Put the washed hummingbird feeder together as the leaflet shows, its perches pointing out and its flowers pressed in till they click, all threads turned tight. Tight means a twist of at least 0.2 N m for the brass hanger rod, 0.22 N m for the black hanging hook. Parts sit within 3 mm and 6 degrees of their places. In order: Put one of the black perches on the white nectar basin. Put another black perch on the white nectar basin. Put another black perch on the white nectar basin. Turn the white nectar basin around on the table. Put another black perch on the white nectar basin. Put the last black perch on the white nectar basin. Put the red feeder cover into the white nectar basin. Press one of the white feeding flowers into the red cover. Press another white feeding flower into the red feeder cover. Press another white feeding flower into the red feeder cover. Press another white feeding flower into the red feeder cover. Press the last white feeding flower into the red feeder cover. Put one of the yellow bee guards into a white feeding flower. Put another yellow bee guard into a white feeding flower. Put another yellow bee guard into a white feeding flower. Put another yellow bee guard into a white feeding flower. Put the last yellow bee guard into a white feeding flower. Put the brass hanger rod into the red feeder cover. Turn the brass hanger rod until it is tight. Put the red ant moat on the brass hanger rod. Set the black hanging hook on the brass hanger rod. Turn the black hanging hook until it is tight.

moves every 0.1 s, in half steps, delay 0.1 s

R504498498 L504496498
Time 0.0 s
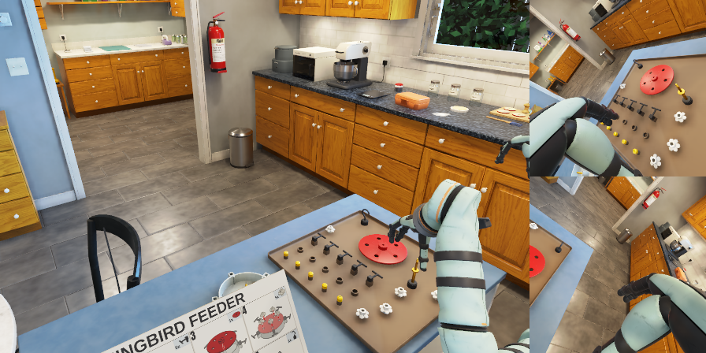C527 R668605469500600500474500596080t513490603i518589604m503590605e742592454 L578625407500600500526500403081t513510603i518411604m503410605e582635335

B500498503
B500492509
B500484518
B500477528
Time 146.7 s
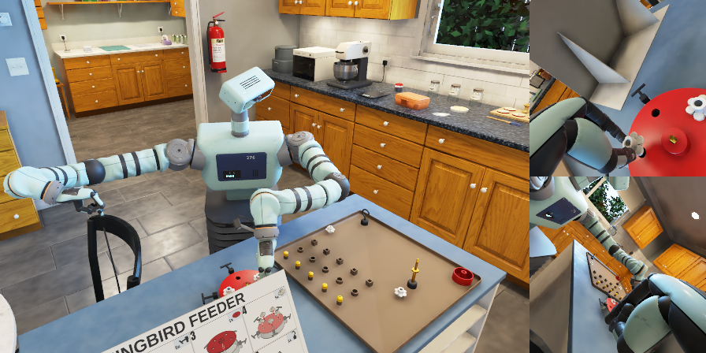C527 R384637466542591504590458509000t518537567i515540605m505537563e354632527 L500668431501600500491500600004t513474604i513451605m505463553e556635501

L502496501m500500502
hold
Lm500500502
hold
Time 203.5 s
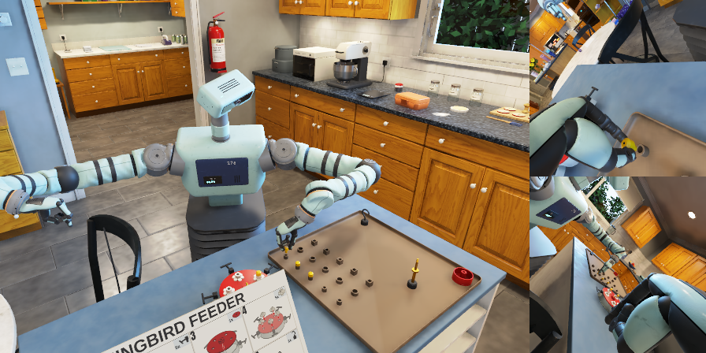C527 R367637454542591504590458509000t518537567i515540605m505537563e337633514 L515673476501600500596499529003t513474605i513452606m506463554e589637532

L453448463502484501500m500499498
L439458447500482500500
L431472441499482502500
L430482440499482502500
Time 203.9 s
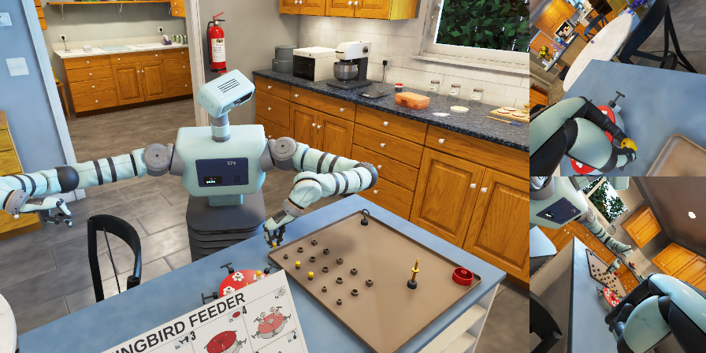C527 R367637454542591504590458509000t518537567i515540605m505537563e337633514 L501664463500600502591499542004t513474605i513452606m506462553e580636517

L430488440497482500500
L429492442497482500500
L430498443497482500500
L443510453497484500500
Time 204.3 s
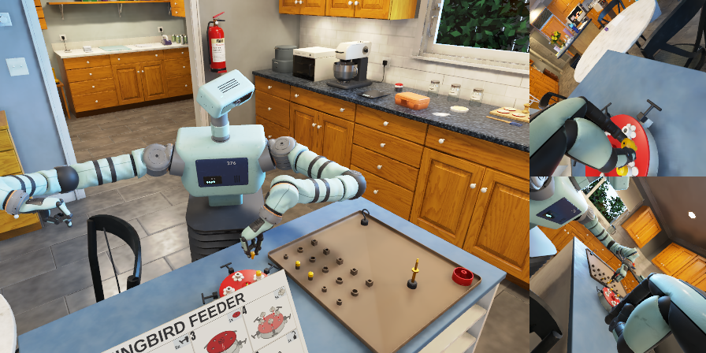C527 R367637454542591504590458509000t518537567i515540605m505537563e337632514 L485664449501600502584499554004t513474605i513452606m506462552e566635502

L458518466497486500500
L479512482
hold
hold
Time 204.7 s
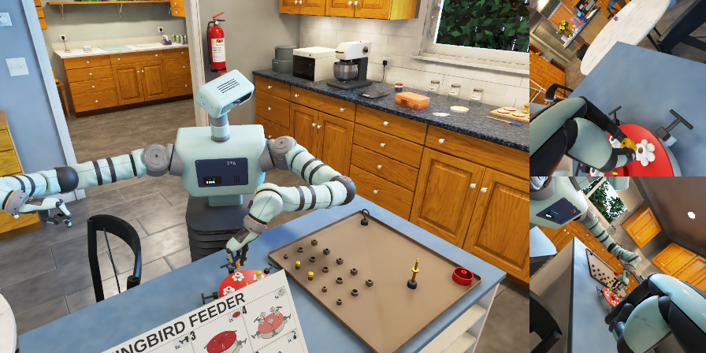C527 R367637454542591504590458509000t518537567i515540605m505537563e337633514 L481666446501600501582499558004t513474605i513452606m506462552e560637498

hold
L500498503499500502500
L502500501
L500504500
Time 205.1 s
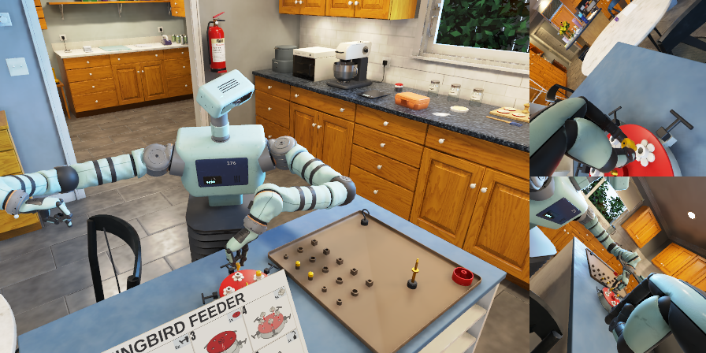C527 R367637454542591504590458509000t518537567i515540605m505537563e337633514 L481666446500600501582500558004t513474605i513452606m506462552e560637498

L500506500
L502506501499500502500
L503506502
L503504502t502490497i501509497
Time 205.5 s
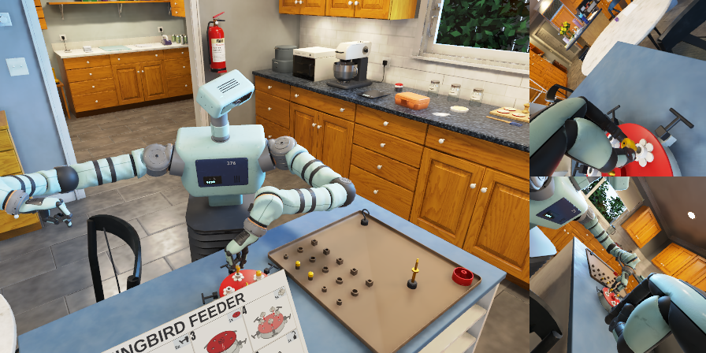C527 R367637454542591504590458509000t518537567i515540605m505537563e337633514 L481668445499600500582501558004t513474605i513452606m506462552e560639499

L503504502502500501500
L500504503
L500504503
L502504501
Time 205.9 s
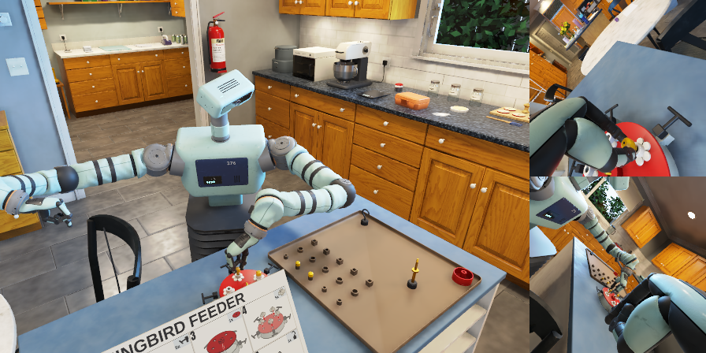C527 R367637454542591504590458509000t518537567i515540605m505537563e337633514 L481670445499600501582500558004t513473605i513452606m506462552e560640499

L503506502
L503508502
L500508503
L500508503
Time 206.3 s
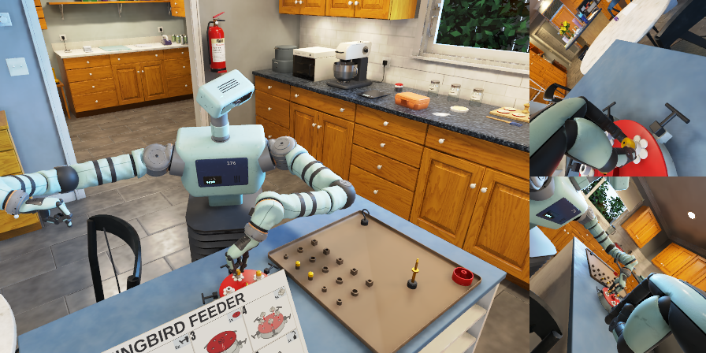C527 R367637454542591504590458509000t518537567i515540605m505537563e337633514 L481672445499600501582500558004t513473605i513452606m506462552e560641499

hold
L503502502
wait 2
L502500501t501493498i501508497
L502498501t500498499i500503499
Lt500501500i500499500
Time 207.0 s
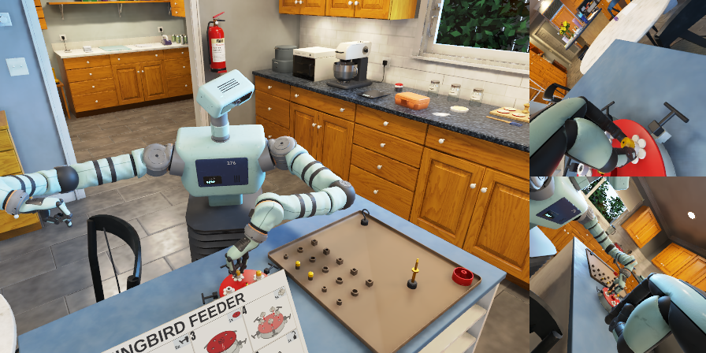C527 R367637454542591504590458509000t518537567i515540605m505537563e337633514 L481672445499600501582500558005t513474604i513451606m506462552e560641499

L503494502t500501500i500498500
L502482504t500501500i500498500
L504470505t500502500i499498500
L515466514t500505500i499494500m500500501
L532470524t500506500i500492499m500500502
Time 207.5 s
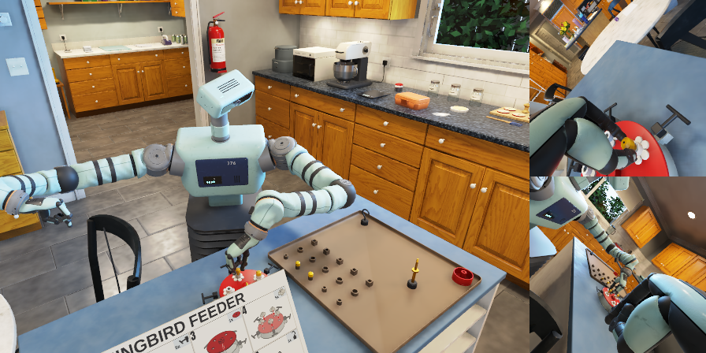C527 R367637454542591504590457509000t518537567i515540605m505537563e337633514 L482669446499600501582500558008t513476604i513449606m506462552e562638500

L559478539t500504500i500494499m500501506
L581488545498500499500t500501500m500501504e565500553
L596494542m500501506
L601498532m499500505
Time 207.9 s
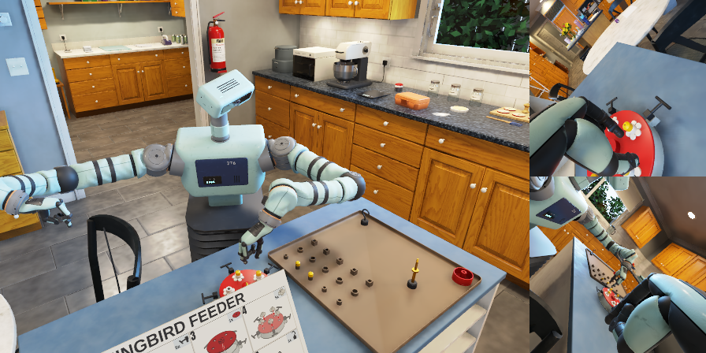C527 R367637454542590504590457509000t518537567i515540605m505537563e337633514 L498665455499600499581501558015t513480604i513442605m506463558e575637511

L603502519m500500502
L604506508m500500502
L604512495501500498500
L599518484
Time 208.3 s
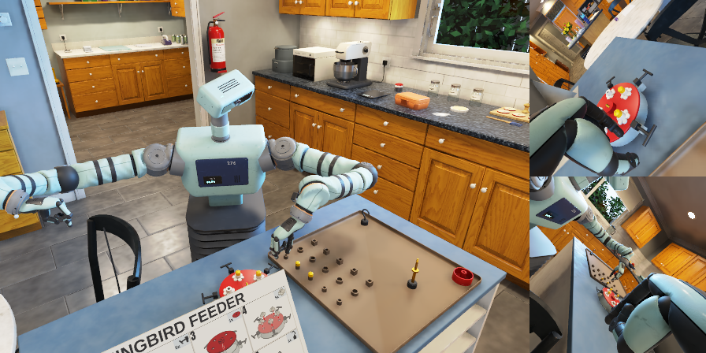C527 R367637454542590504590457509000t518537567i515540605m505537563e337633514 L518666457499600500582501558015t513480604i513441605m506464561e586635525

L579528481
L554534485
L528522493
hold
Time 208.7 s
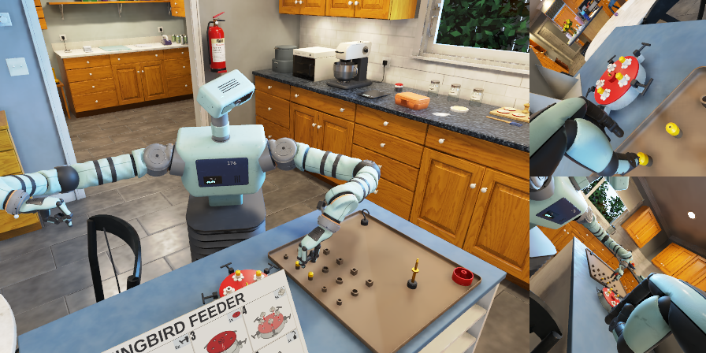C527 R368637454542591504590458509000t518537567i515540605m505537563e337633514 L533673453499600500582501558015t513480604i513441605m506464562e587638529

hold
L500496503498500499500
hold
L502500501
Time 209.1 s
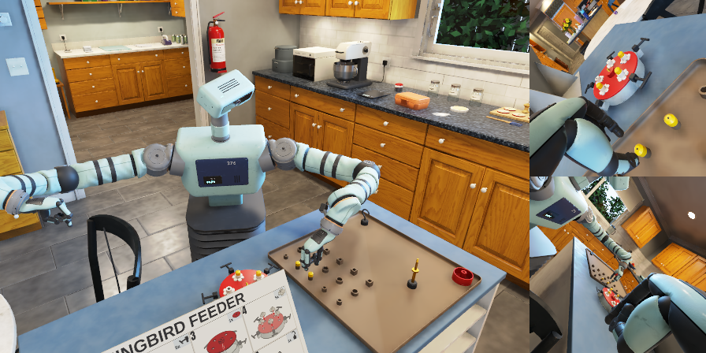C527 R367637454542591504590458509000t518537567i515540605m505537563e337633514 L533673453500600500582500558015t513480604i513441605m506464562e587638529

L500514500
L500530500
L501532498
L502526501
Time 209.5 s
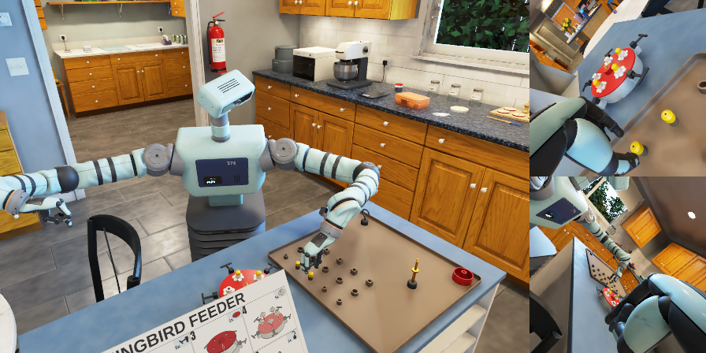C527 R367637454542591504590458509000t518537567i515540605m505537563e337633514 L533678453500600500582500558015t513480604i513441605m506464562e587641529

L500514503
hold
hold
hold
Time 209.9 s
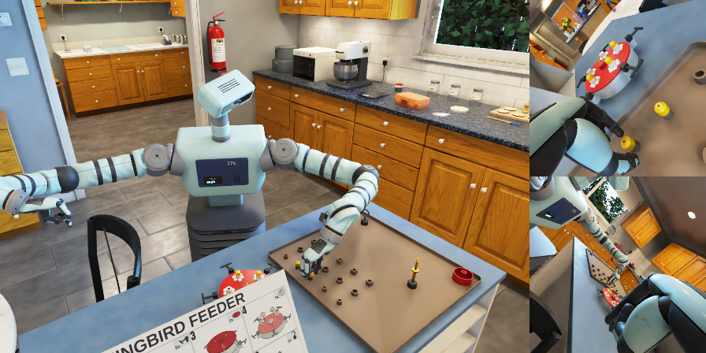C527 R367637454542591504590458509000t518537567i515540605m505537563e337633514 L533681452500600499582500558015t513480604i513441605m506464562e587642529

Lt500495500i500504500
hold
Lt499495500i500504500
Lt499496500i500504500
Lt499496500i500504500
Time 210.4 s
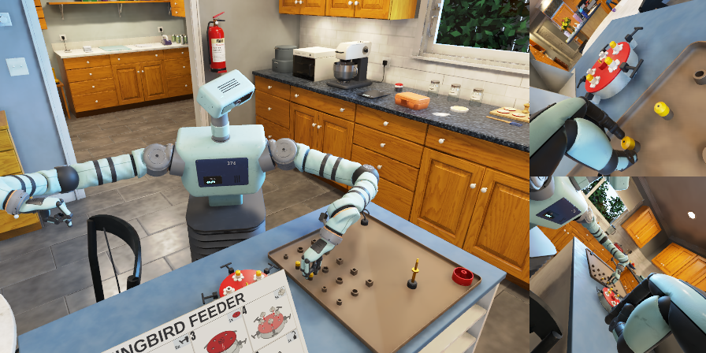C527 R367637454542591504590458509000t518537567i515540605m505537563e337633514 L533681452500600499582500558008t513475605i513445605m506464562e587642529

Lt500496500i500505500
Lt500495500i500505500
Lt501500500
Lt501496499i501504499
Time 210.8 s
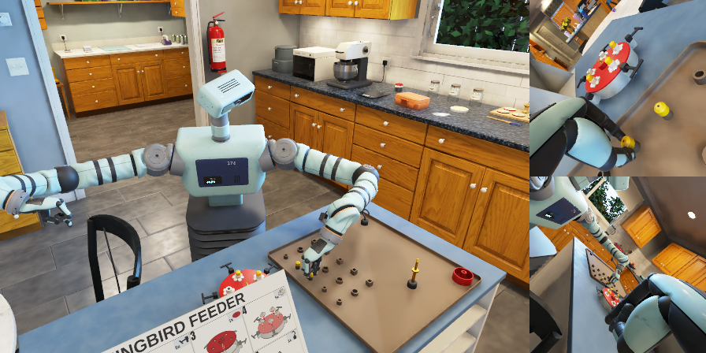C527 R367637454542591504590458509000t518537567i515540605m505537563e337633514 L533681452500600499582500558003t512472605i513449606m506464562e587642529

Lt501492497i501507497m500500498
Lt500491497m500500497
Lt500490497i501508497
Lt501493499i501505499m500500497
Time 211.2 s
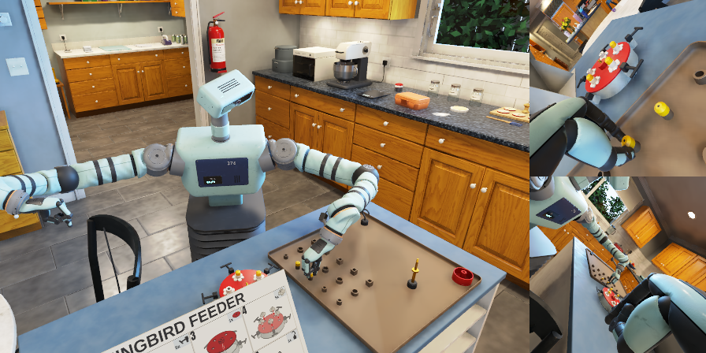C527 R367637454542591504590458509000t518537567i515540605m505537563e337633514 L533681452500600500582500558002t512471604i513450605m506464560e587642529

Lt501495499i501504499
Lm500500498
L499488502
L499474502
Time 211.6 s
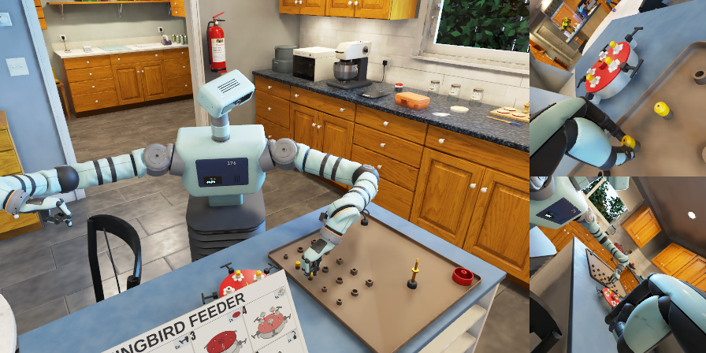C527 R367637454542591504590458509000t518537567i515540605m505537563e337633514 L533681452500600500582500558002t512471605i514450605m506463557e587641529

L496462502500494500500
L489454502500482500500
L474452501500472500500
L457456498500466500500t500502501i499498501m500500505
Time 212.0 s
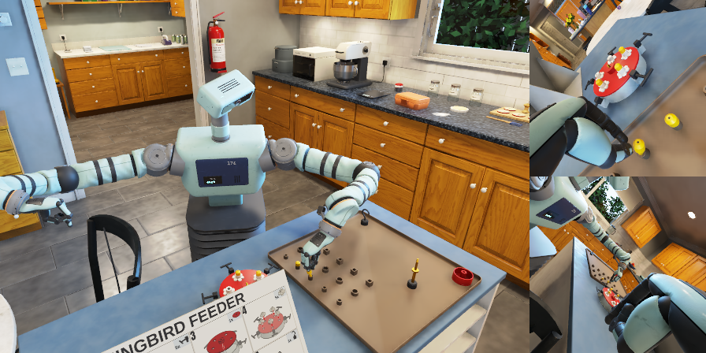C527 R367637454542591504590458509000t518537567i515540605m505537563e337633514 L531672452500600500576500565000t513467603i514454604m506464557e587636528

L458470496500472500500t500499501i500500501
L478486499500486500500i500501501
Lt500496500i500503500
Li500504500
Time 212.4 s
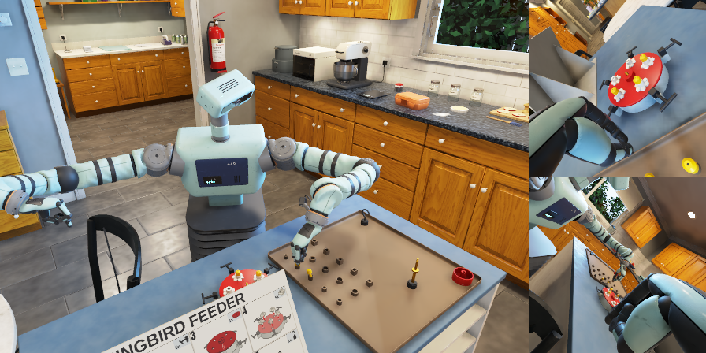C527 R367637454542591504590458509000t518537567i515540605m505537563e337633514 L525668451501600500564499577000t513466604i514454605m506464562e586634525

Lt500499500
L504498508493504492500t500502500i500501500
L508498519483508480500t500508500i500494500
L512498524476512475500t500512500i499487500
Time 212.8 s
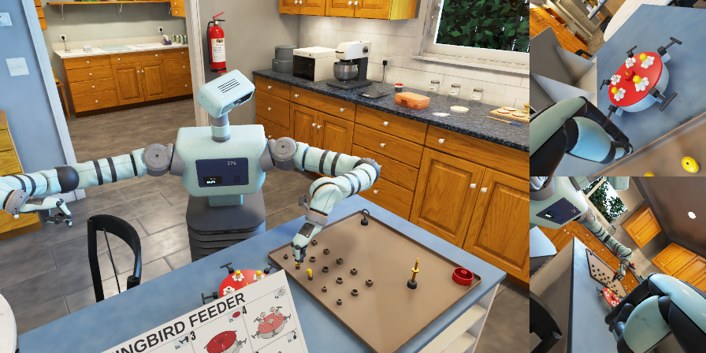C527 R367637454542591504590458509000t518537567i515540605m505537563e337633514 L525668452505600496566500575000t513467605i514455606m506464562e587633527

L514500525474514475500t500512500i499487500
L512506524475512476500
L510510520475512476500
L508508513483508482500
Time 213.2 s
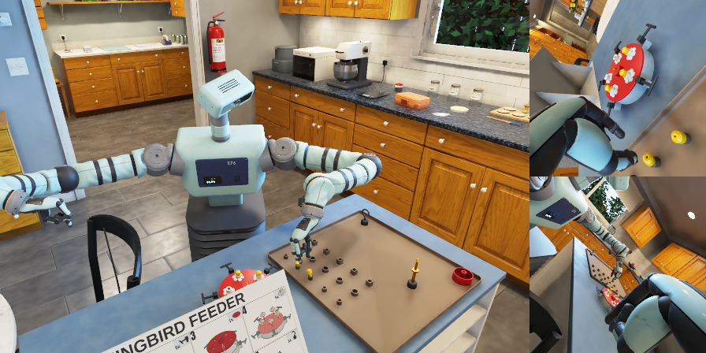C527 R367637454542591504590458509000t518537567i515540605m505537563e337633514 L529669456523594476573501569013t513479605i513442606m506464562e590632533

L502502507493504492500
hold
hold
L504508498500504500500
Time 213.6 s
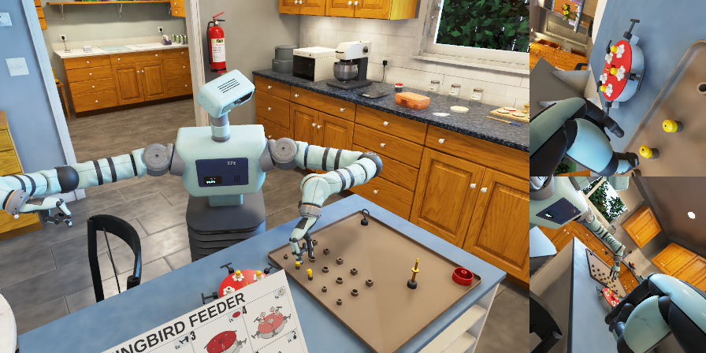C527 R367637454542591504590458509000t518537567i515540605m505537563e337633514 L529670457527591470575500566014t513480605i513442606m506464562e590632534

L506516495500508500500
L508520493
L509522494
L508522496
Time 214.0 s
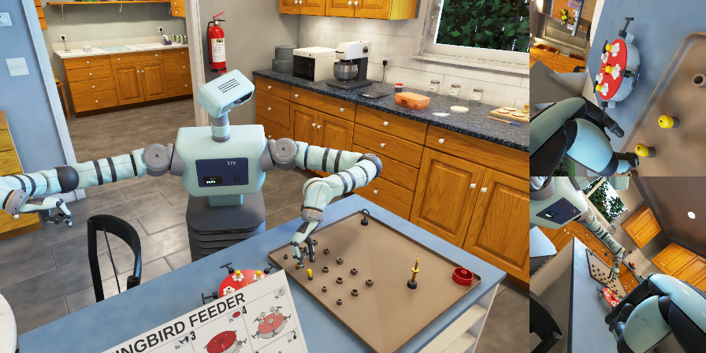C527 R367637454542591504590458509000t518537567i515540605m505537563e337633514 L530674456526591469577500564014t513480605i513442606m506464562e590635535

L506520495
L506518495
L505514496
L504508498
